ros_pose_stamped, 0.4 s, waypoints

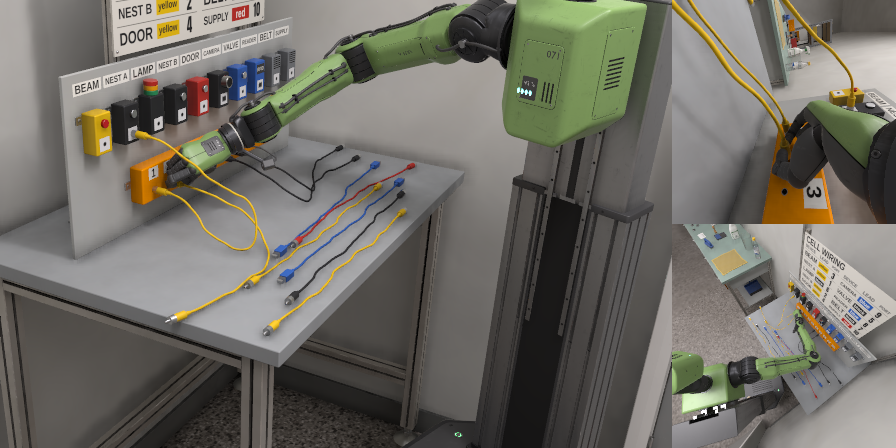R 492 -577 80, 39 -61 -69, 91 35 21, 2, tips 20 35 106, 19 59 108, 7 45 63, -10 43 55. Base. Camera 1353 711 676, -66 -63 -40, -71 70 6
pose: {position: {x: 0.4917, y: -0.5774, z: 0.0800}, orientation: {x: 0.552, y: 0.734, z: -0.139, w: 0.370}}
gripper: {position: 0.0024}
thumb: {thumb_x: 0.0202, thumb_y: 0.0346, thumb_z: 0.1060}
index: {index_x: 0.0186, index_y: 0.0586, index_z: 0.1075}
middle: {middle_x: 0.0065, middle_y: 0.0454, middle_z: 0.0629}
ring: {ring_x: -0.0102, ring_y: 0.0430, ring_z: 0.0551}
base: {forward: 0.0000, left: 0.0000, turn_left: 0.000}

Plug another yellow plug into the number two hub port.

pose: {position: {x: 0.4922, y: -0.5803, z: 0.0791}, orientation: {x: 0.552, y: 0.734, z: -0.137, w: 0.371}}
gripper: {position: 0.0000}
thumb: {thumb_x: 0.0183, thumb_y: 0.0525, thumb_z: 0.0949}
index: {index_x: 0.0220, index_y: 0.0414, index_z: 0.0967}
middle: {middle_x: 0.0066, middle_y: 0.0454, middle_z: 0.0630}
ring: {ring_x: -0.0102, ring_y: 0.0424, ring_z: 0.0553}
base: {forward: 0.0000, left: 0.0000, turn_left: -0.001}
